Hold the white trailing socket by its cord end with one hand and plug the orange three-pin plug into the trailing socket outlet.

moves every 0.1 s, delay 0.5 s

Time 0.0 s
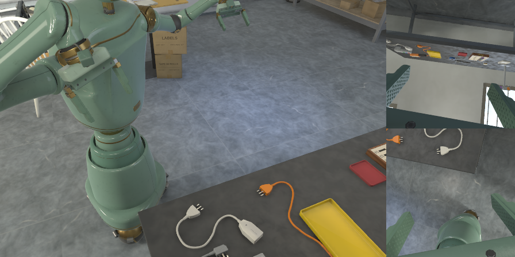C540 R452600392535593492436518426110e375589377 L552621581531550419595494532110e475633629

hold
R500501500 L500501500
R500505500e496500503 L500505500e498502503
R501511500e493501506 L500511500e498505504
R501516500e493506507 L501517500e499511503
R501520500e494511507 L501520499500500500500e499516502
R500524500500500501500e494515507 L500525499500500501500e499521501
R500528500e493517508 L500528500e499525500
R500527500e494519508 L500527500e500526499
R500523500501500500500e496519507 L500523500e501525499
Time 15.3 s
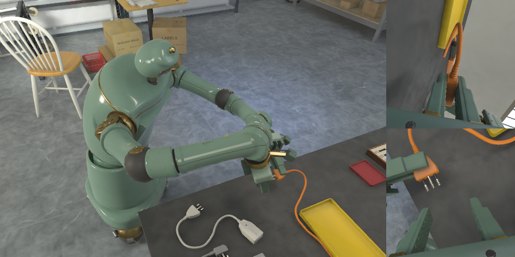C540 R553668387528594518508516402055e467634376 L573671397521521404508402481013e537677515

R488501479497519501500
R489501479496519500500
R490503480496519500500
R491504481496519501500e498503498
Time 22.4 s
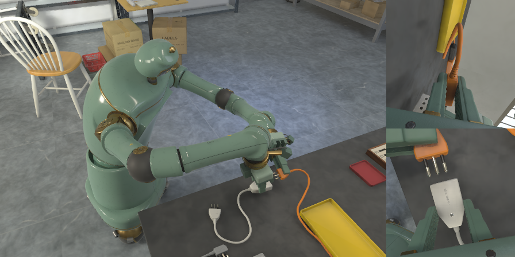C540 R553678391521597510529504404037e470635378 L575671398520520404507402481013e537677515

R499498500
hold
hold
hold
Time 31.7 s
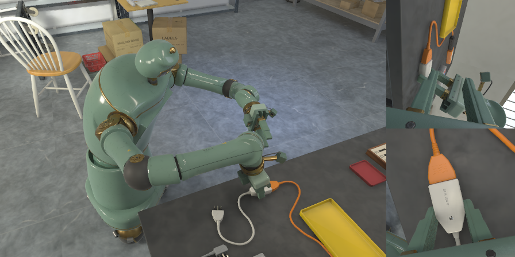C540 R553684391527596509532500405037e468639374 L565662426521520404507402481036e546681544

hold
R499499501
R499495501
R498486500
R494475500e496491500
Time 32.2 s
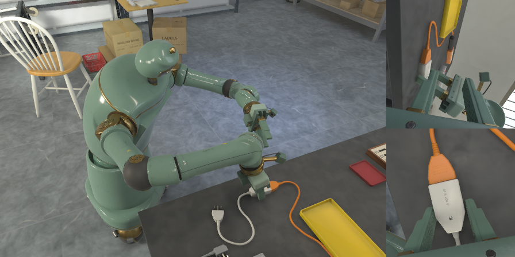C540 R553684391527596509532500405053e467639374 L565662426521520404507402481036e546681544

R489466500e491488501
R483463500e488486500
R480467500
R480475500
R483481500
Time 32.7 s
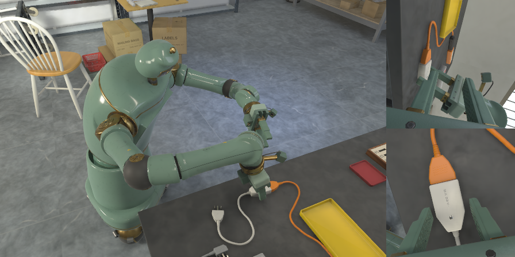C540 R553682391527596509532500405053e467638375 L565662426521520404507402481036e546681544

R489488500
R495495500
R498499500
hold
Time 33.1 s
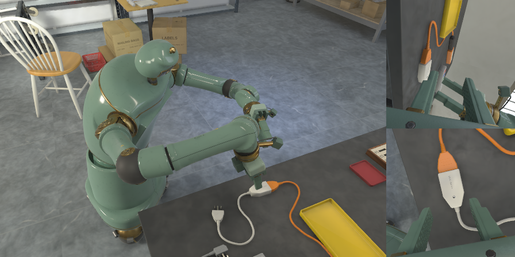C540 R547668391527596509532500405053e463633375 L565662426521520404507402481036e546681544

hold
hold
hold
hold
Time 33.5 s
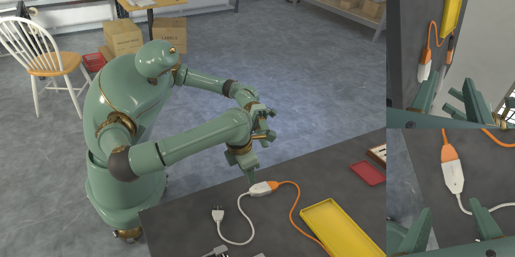C540 R543663391527596509532500405053e459631374 L565662426521520404507402481036e546681544

hold
hold
hold
hold
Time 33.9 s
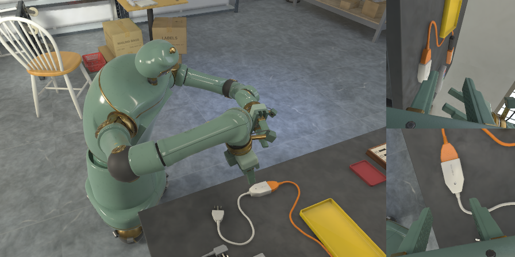C540 R542663391527596509532500405053e459631374 L565662426521520404507402481036e546681544

hold
hold
hold
hold
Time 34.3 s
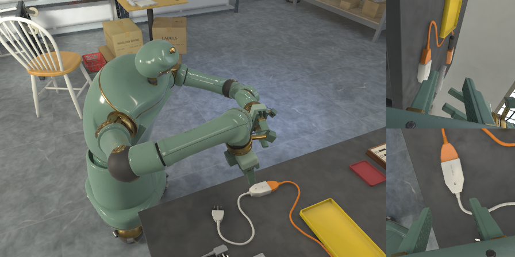C540 R542663391527596509532500405053e459631374 L565662426521520404507402481036e546681544

done
